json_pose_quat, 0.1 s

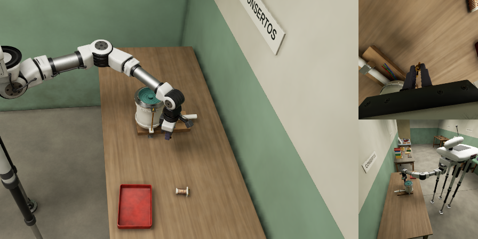R 754 -328 111, 1 1 -100, -75 -66 -1, 13. Base. Camera 182 -1041 1200, 45 52 -73, 83 -54 13
{"arm": {"position": [0.754, -0.328, 0.111], "rotation": [0.007, -0.912, 0.410, 0.000], "gripper": 0.013}, "base": [0.000, 0.000, 0.000]}

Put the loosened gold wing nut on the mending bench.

{"arm": {"position": [0.755, -0.331, 0.057], "rotation": [0.006, -0.912, 0.410, -0.002], "gripper": 0.000}}
